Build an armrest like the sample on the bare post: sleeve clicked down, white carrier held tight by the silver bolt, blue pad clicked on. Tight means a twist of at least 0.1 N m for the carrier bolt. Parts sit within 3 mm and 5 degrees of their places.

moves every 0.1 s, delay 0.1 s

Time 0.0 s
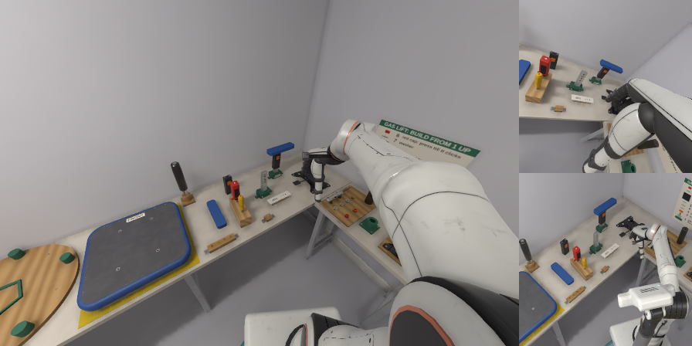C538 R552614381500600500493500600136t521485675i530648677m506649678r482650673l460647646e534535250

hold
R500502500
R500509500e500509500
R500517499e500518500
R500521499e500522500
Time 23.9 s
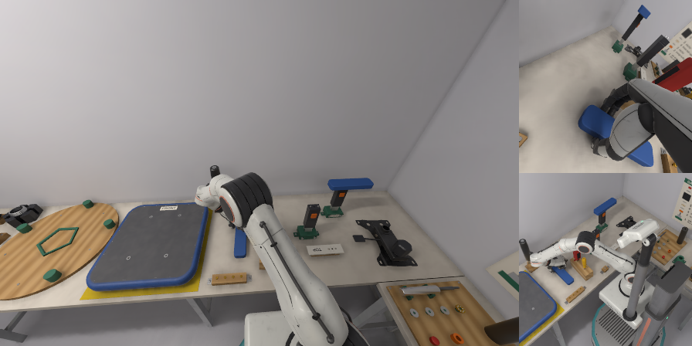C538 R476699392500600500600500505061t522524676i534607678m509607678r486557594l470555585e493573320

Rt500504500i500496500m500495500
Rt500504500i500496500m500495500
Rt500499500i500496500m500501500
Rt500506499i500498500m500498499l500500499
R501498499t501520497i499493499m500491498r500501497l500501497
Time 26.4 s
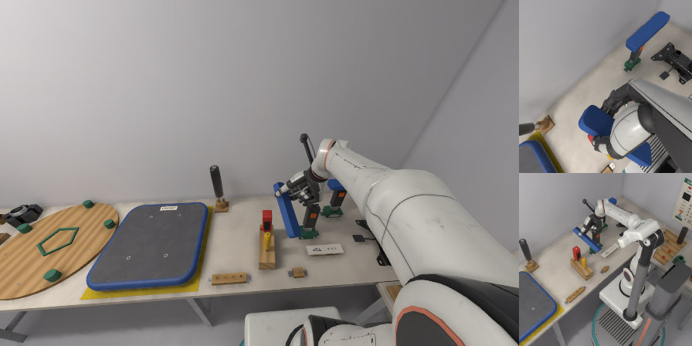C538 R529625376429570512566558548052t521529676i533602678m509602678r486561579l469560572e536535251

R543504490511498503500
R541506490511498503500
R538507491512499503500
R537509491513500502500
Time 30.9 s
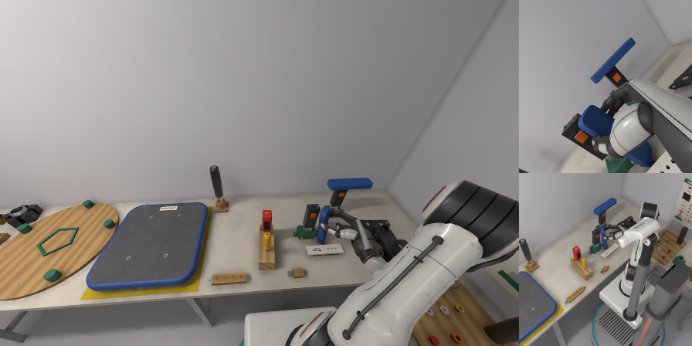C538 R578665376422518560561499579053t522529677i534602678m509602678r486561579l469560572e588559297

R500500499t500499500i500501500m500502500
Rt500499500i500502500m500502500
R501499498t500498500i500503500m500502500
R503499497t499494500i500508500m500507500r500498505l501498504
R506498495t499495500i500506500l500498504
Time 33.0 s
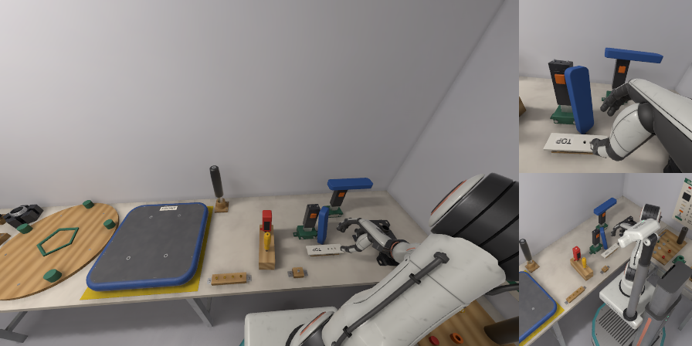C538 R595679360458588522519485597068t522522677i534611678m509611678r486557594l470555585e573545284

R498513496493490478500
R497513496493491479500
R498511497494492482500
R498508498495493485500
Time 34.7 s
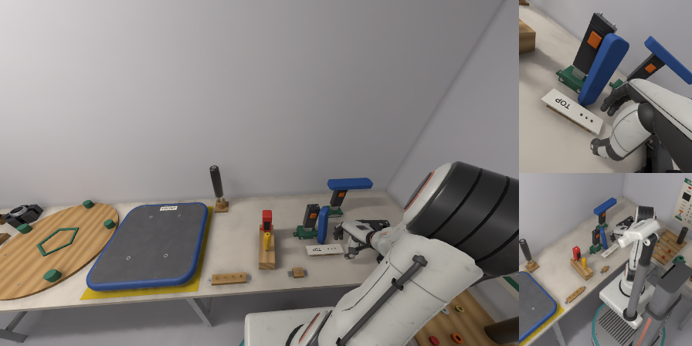C538 R597688357499600503493497600068t522522677i534611678m509611678r486557594l470555585e561541284

R497509505500500499500
R497514506t500505500i500495500m500494500
R497516506t499504500i500495500m500494500
R497515505t499504500i500495500m500494500
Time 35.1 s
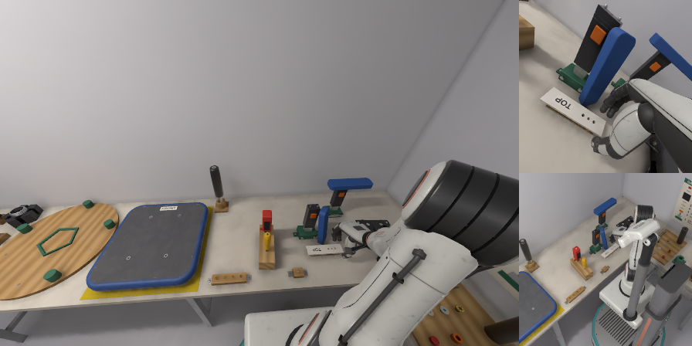C538 R596692359500600502493498600058t522526677i534606678m509606678r486557594l470555585e563542287

R498512503t500504500i500495500m500494500
R499507500t500505500i500495500m500494500
R499504499t500505500i500495500m500494500
Rt500505500i500495500m500494500
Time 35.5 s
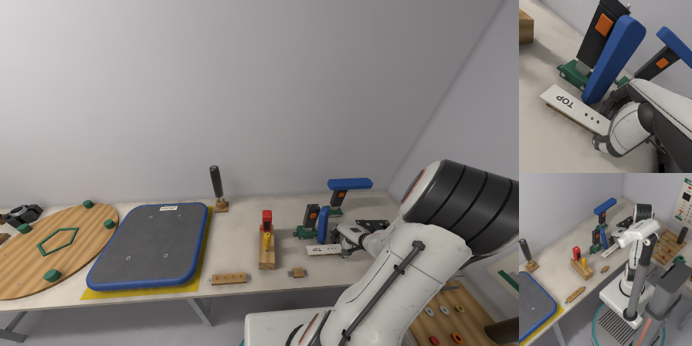C538 R595698360500600502493498600045t521532677i534599678m509597678r486557594l470555585e567545291

Rt500500499i500495500m500499500
Ri500495500
Rt500505499i500498500m500497499r500500499
Rt501514498i499497499m500493498r500501496l500500497
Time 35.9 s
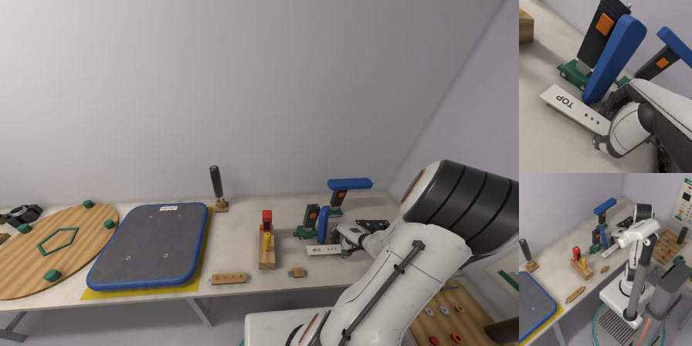C538 R595698360500600503493497600042t521531676i534594678m509595678r486557594l470555585e567545291

Rt502520497i499495498m500491497r500500496l501500496
R500498500t502520496i499492498m500490497r500500496
R500492500t501519496i499491498r499500496l501501496
R500485499r499500496
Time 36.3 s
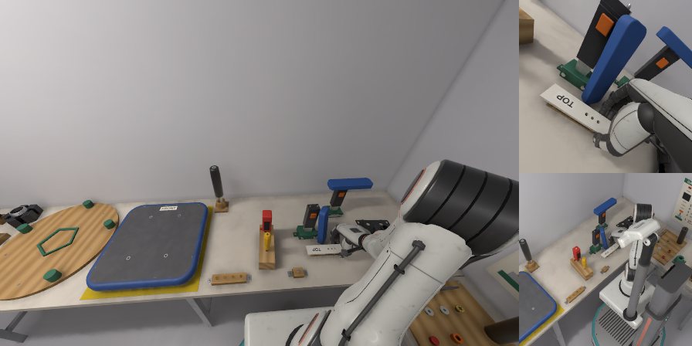C538 R595698360500600503493497600039t522535677i534595678m509595678r486557590l470555581e567545291

R500478497499501500500r500500496l501501497
R502472494498503500500r500501496l500501497
R504467488497507500500
R507465482496510501500r500501496l500501497
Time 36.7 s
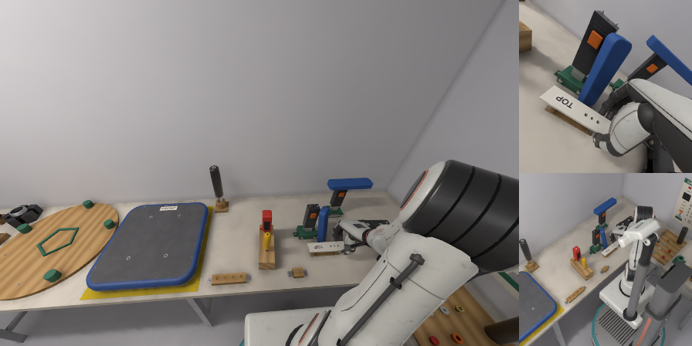C538 R596687358500600501496499600039t522535677i534595678m509594678r486558585l470557576e560541285

R509468480495513501500
R510471480495514501500r500501497l500501497
R510473482495514500500
R510475484496515500500r499502498l500501498
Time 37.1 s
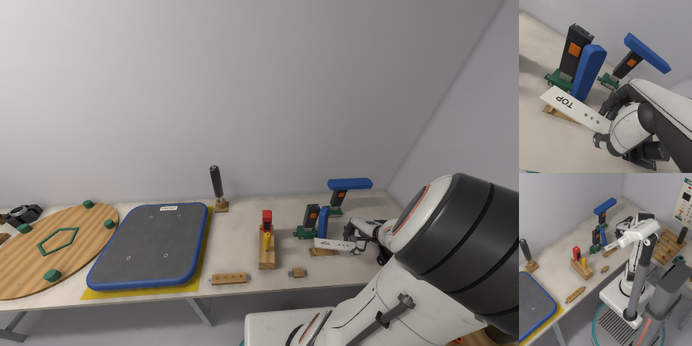C538 R599675351499600496513504599039t522535677i534595678m509594678r486558582l470558574e548536272

R509477486496515501500
R508479488496515501500
R508480490496515501500r500502499
R507481491497515501500
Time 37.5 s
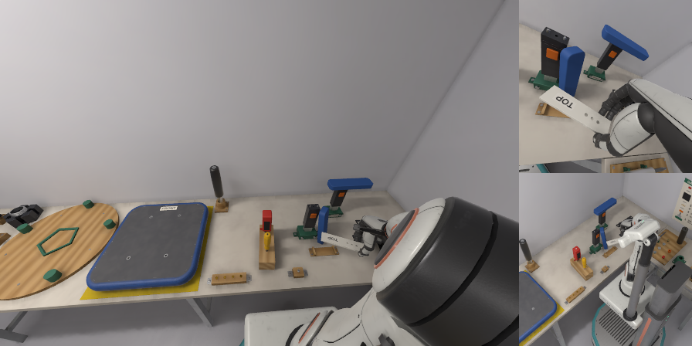C538 R603664343496600491538509592039t522535677i534595678m509594678r486560580l469559572e538535264

R506482492497515500500
R505484493497515500500
R504485494498515500500
R503487496498515500500
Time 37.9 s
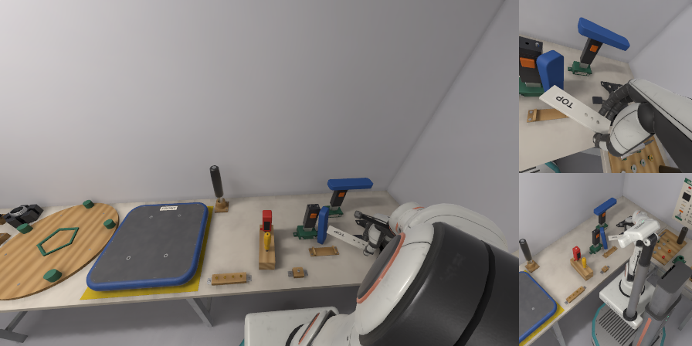C538 R605658340493599490555512582039t522535677i534595678m509594678r486561579l469559572e532535258

R501488498498516500500
R501488499499517500500
R499488500499517500500
R498488502499518500500
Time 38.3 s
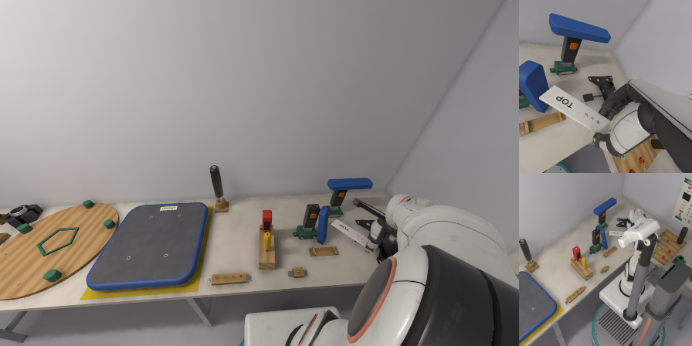C538 R606652339490599491576513564039t522535677i534595678m509594678r486561579l469559572e528535254

R495489504499519500500
R493490505499520500500
R490490507499522499500
R487490509499524498500
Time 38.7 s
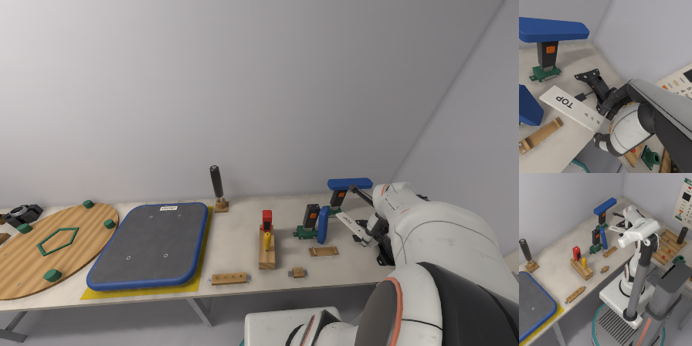C538 R604647340488599494591513538039t522535677i534595678m509594678r486561579l469559572e528536251

R485490510499525498500
R483492511499525498500
R481493512499525498500
R478494512499525498500
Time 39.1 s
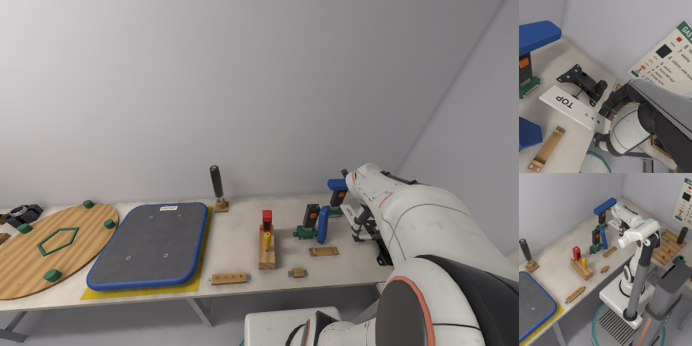C538 R598642345491600498600509501039t522535677i534595678m509594678r486561579l469559572e532535253

R476495513499526498500
R474496513499526499500
R473496514499525499500
R472496514498525499500
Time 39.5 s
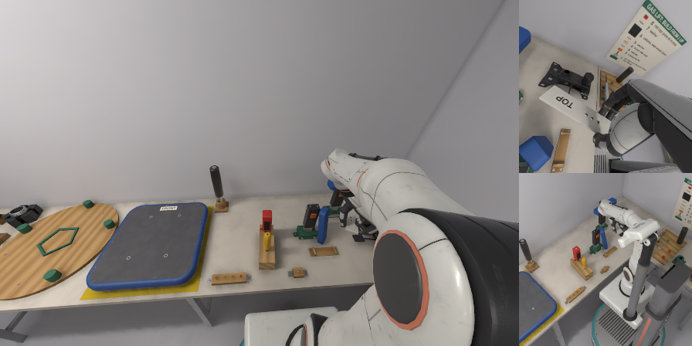C538 R589640350495600501594505467039t522535677i534595678m509594678r486561579l469559572e537534263

R471498514498526500500
R471499515499526500500
R471499515499526500500
R471499515499526501500
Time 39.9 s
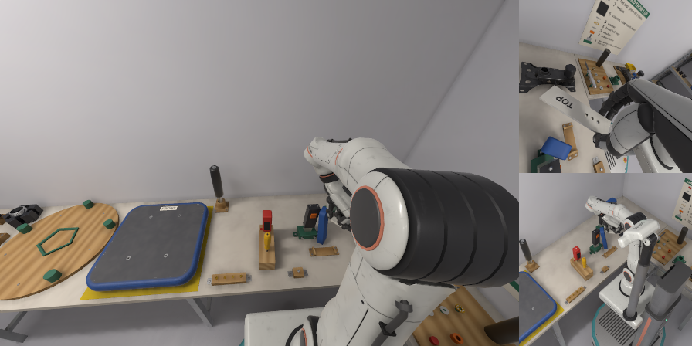C538 R576638357500600502572502430039t522535677i534595678m509594678r486561579l469559572e539536278

R470500516499526501500
R470501516499526501500
R471503516499525501500
R473503516499524501500
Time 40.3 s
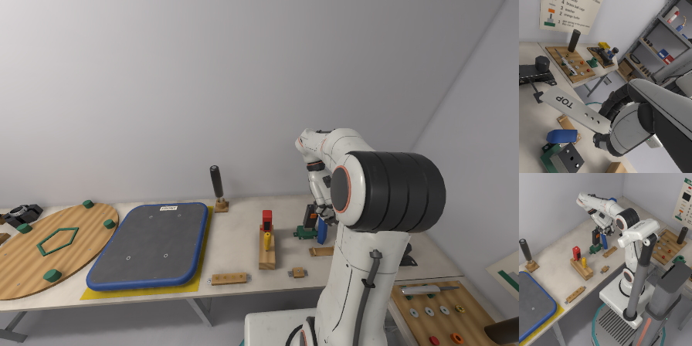C538 R564638363501600501539500408039t522535677i534595678m509594678r486561579l469559572e539540293

R477503514499521501500
R481504511499516502500
R486503507499511502500
R491502504500508501500
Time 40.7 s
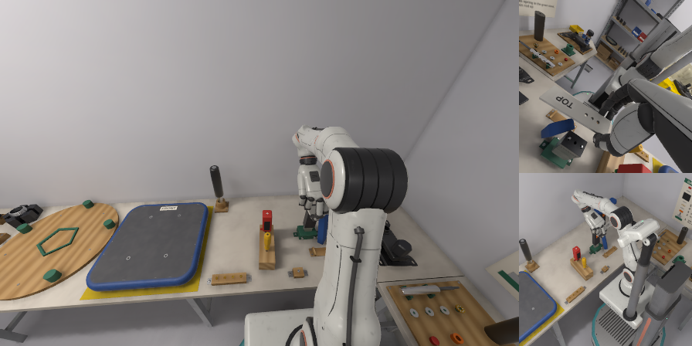C538 R555639369501600498511498401039t522535677i534595678m509594678r486561579l469559572e539545304

R495501502
R498500500500501501500
hold
hold
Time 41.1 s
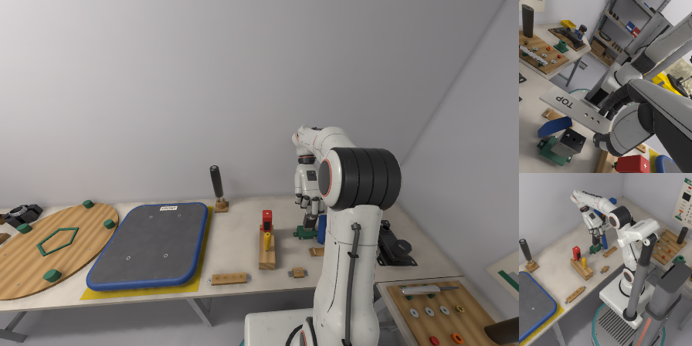C538 R553640370501600498506498400039t522535677i534595678m509594678r486561579l469559572e540546306

hold
hold
R500499498
R501499498
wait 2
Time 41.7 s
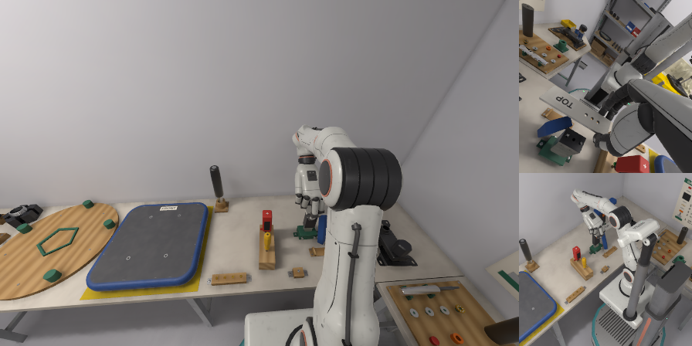C538 R553640370500600498506498400039t522535677i534595678m509594678r486561579l469559572e540546306

hold
R500500504500500499500t501518496m499489496
R501501511
R501502517500499498500
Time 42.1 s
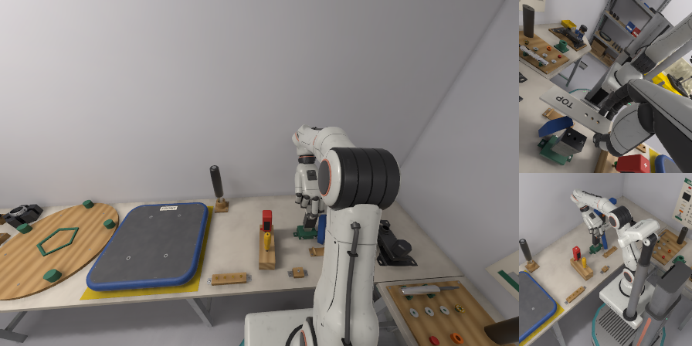C538 R553640371501600498506498400039t522535677i534595678m509594678r486561579l469559572e540546307

R502503520500499497500
R502505518500499497500
R502507514
R501507508
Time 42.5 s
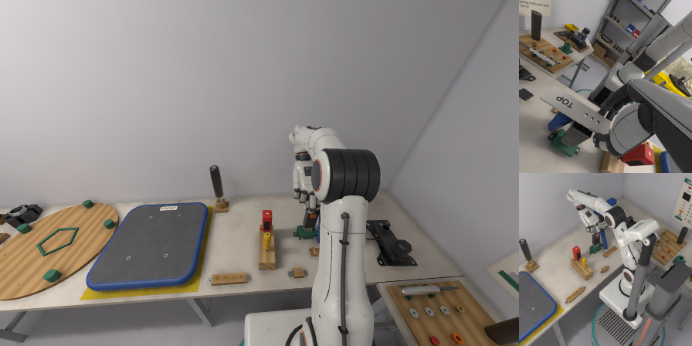C538 R554642379504600497507496400039t522534677i534595678m509594678r486561579l469559572e539551314

R501506504
R501503501
hold
hold
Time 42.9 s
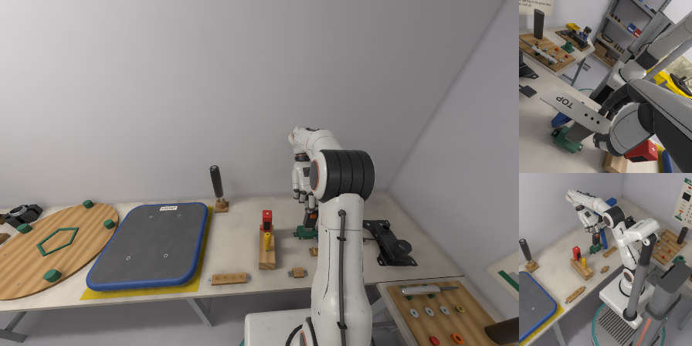C538 R555645382505600497508497400039t522534677i534595678m509594678r486561579l469559572e539554317

hold
R500501499
R500503499
R500503499
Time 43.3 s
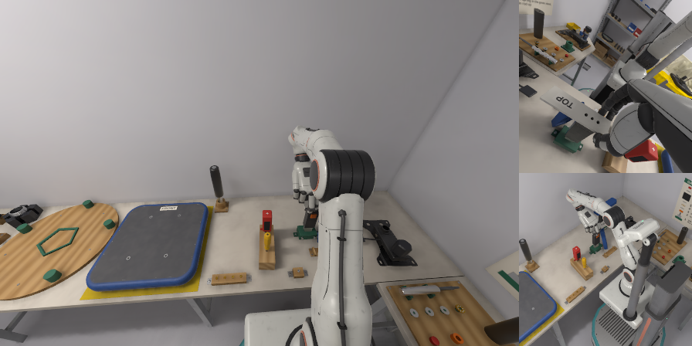C538 R555645382505600497508497400039t522534677i534595678m509594678r486561579l469559572e539553317

R501502499
R501503499
R500503499
R500502499
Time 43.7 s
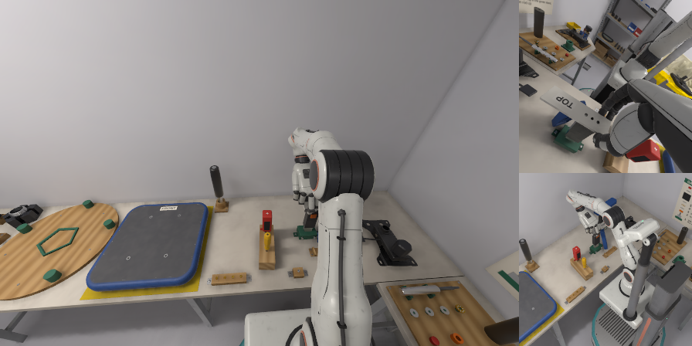C538 R555647382505600497508497400039t522534677i534595678m509594678r486561579l469559572e539554318

R500501499
R500501499
R500501499
hold
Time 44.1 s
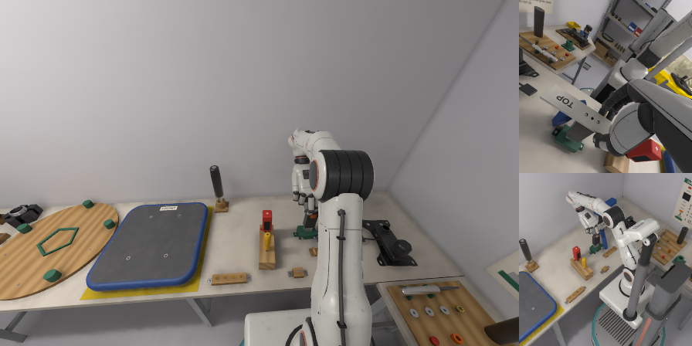C538 R555647382505600497508497400039t522534677i534595678m509594678r486561579l469559572e539554318

R500499499
hold
hold
Rt500518496m499490496
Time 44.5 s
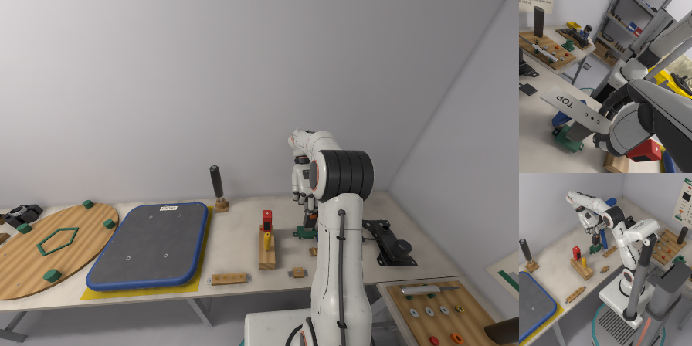C538 R555647382505600497508497400039t522534677i534595678m508594678r486561579l469559572e539554318

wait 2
R500500499t500512498i500494499m500494498
R500501499t500503500i500499500m500498500
R500500499t500499500i500501500m500501500
Rt500498500i500501500m500501500
R500499499t500498500i500502500m500502500
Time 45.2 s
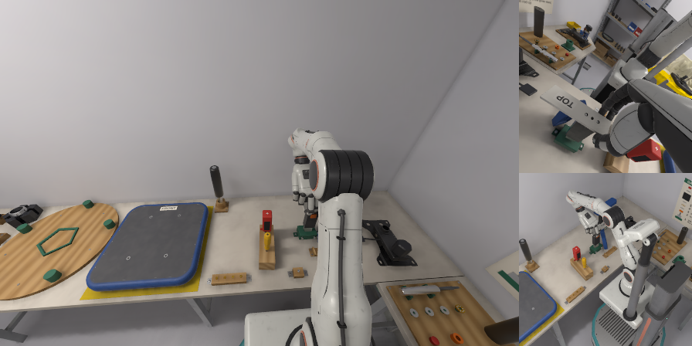C538 R555647382505600497508497400042t522533677i534596679m508595678r486561579l469559572e539554318

R500497499t500498500i500502500m500502500
R500494499t500494500i500508500m500509500r500499502l500499502
R501490499t500491500i500511500m500512500r500495505l501497507
R501484499t500494500r500499507l500498505
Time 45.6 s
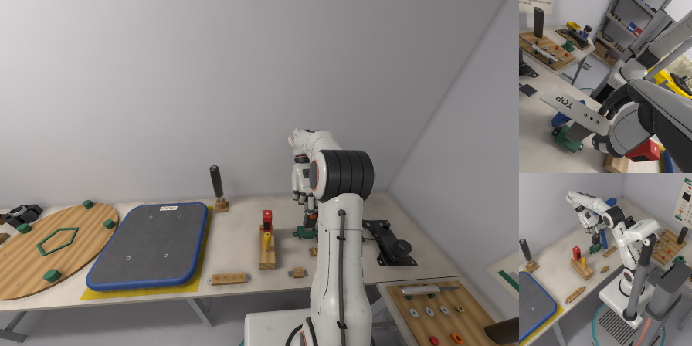C538 R554646382505600497508497400051t522529677i534602679m508601678r486560580l469558573e539554318

R501480499r500499505l501497505
R500482499r499502506l501499506
R500485499
R500491499r500501504
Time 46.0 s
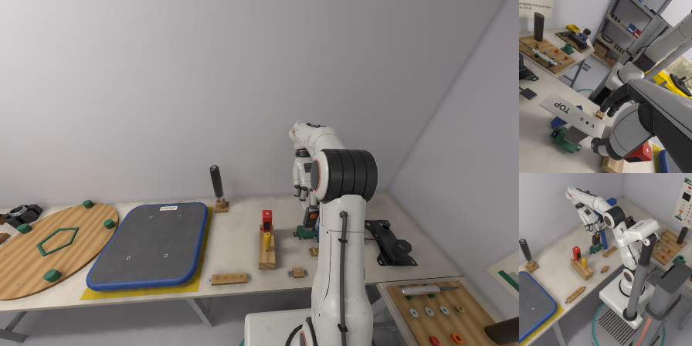C538 R555638382505600498508497400063t522524677i534608679m508609678r486559588l470555581e539552316

Rr500500502l501500502
Rr500499502
Rl500500502
Rr500499501
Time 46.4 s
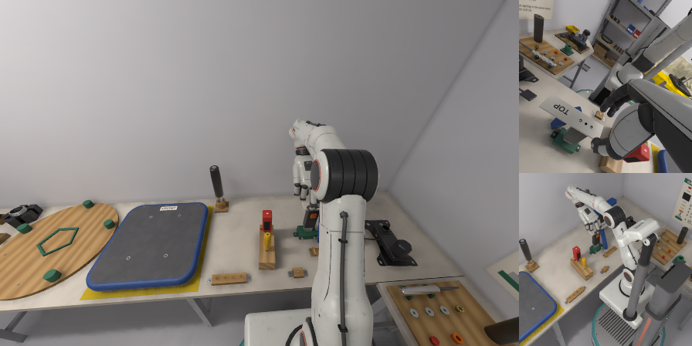C538 R554637382505600497508497400063t522524677i534608679m508609678r486559592l470555584e539552316

Rt500496501i499506501m500493497r500499501
Rt499484502i495519502m499472481r500499501
Rt500471500i492529500m499461459r500499501l501500500
Rt500467498i491527498m500463440
Rt500475497i492521496m502482450
